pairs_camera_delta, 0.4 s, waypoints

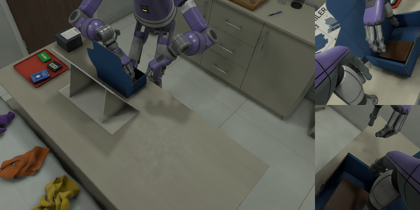R -174 -180 1474, -3 64 77, 75 52 -41, 96, tips 15 -12 123, 21 106 124, 4 106 125, -12 107 122. L -6 -147 1396, -3 64 77, 97 -15 17, 32, tips 15 -23 124, 21 -70 125, 4 -71 125, -13 -71 122. Base. Camera 1121, 3 -64 -77

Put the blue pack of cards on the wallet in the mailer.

R: position x=+0 y=-5 z=-6 rotation rx=+0.2 ry=+0.0 rz=+0.0 thumb thumb_x=+0 thumb_y=+0 thumb_z=+0 index index_x=+0 index_y=+0 index_z=+0 middle middle_x=+0 middle_y=+0 middle_z=+0 ring ring_x=+0 ring_y=+0 ring_z=+0 | L: position x=+1 y=+0 z=+0 grip=+1 thumb thumb_x=+0 thumb_y=+0 thumb_z=+0 index index_x=+0 index_y=+0 index_z=+0 middle middle_x=+0 middle_y=+0 middle_z=+0 ring ring_x=+0 ring_y=+0 ring_z=+0 | base forward=+0 left=+0 turn_left=+0.0
